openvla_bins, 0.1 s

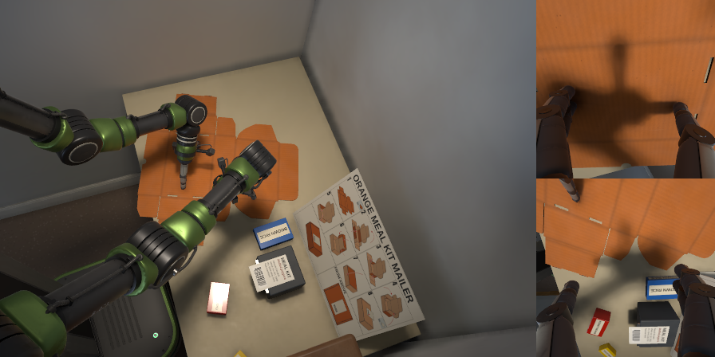R -114 66 1248, -10 39 91, 91 -33 24, 126, tips 0 -75 146, 12 74 147, -12 74 147. L -259 -45 1425, -10 39 92, -18 90 -40, 126, tips 0 76 145, 12 -76 146, -12 -76 146. Base. Camera 2106, 10 -39 -91

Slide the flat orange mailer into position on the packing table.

128 128 128 128 128 128 255 128 128 128 128 128 128 128 128 128 128 131 127 129 124 120 255 128 128 128 128 128 128 128 128 128 128 128 128
